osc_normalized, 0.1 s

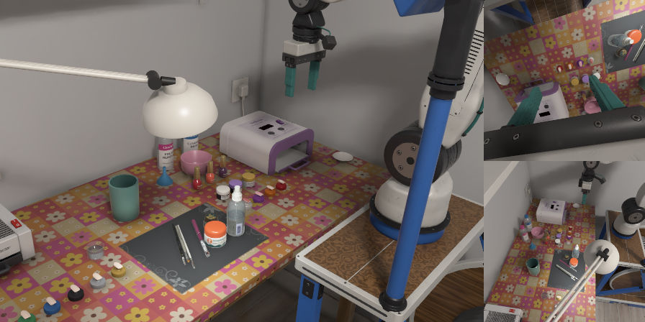R 562 -16 331, -1 1 -100, 4 100 1, 77. Camera -125 968 731, 59 -67 -46, -73 -68 4

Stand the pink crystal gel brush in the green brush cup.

[0.033, 0.141, -0.077, -0.003, -0.007, -0.036, -0.11]
